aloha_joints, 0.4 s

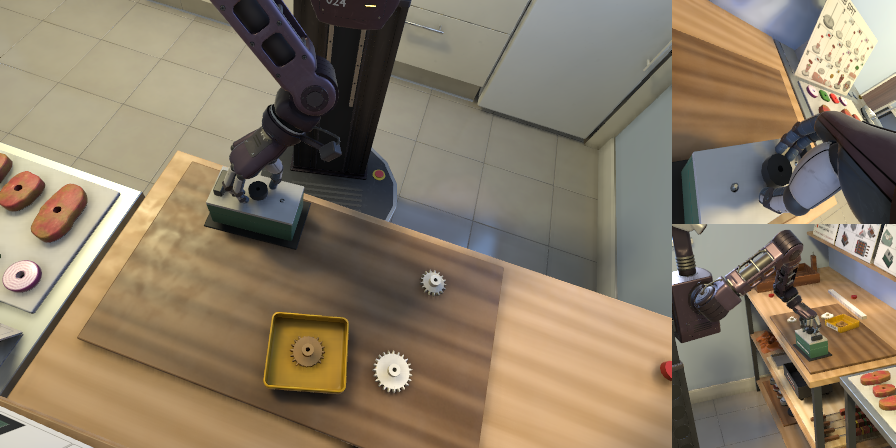R joints 123 12 -142 116 -96 71 -28, 461 -119 99, 0 0 -100, 52 -85 0, 38, tips 13 14 104, 20 64 105, 5 65 105, -8 34 52, -18 34 46. Torso joints 612. Base. Camera 818 -13 665, -48 4 -88, -8 99 9
[2.147, 0.210, -2.482, 2.024, -1.667, 1.241, -0.483, 0.47, 0.013, 0.014, 0.104, 0.020, 0.064, 0.105, 0.005, 0.065, 0.105, -0.008, 0.034, 0.052, -0.018, 0.034, 0.046, 0.612, 0.000, 0.000, 0.000]

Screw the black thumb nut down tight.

[2.084, 0.604, -2.390, 2.248, -2.264, 1.079, -1.137, 0.47, 0.013, 0.013, 0.104, 0.020, 0.064, 0.105, 0.006, 0.065, 0.105, -0.008, 0.033, 0.055, -0.017, 0.033, 0.049, 0.612, 0.000, 0.000, 0.000]
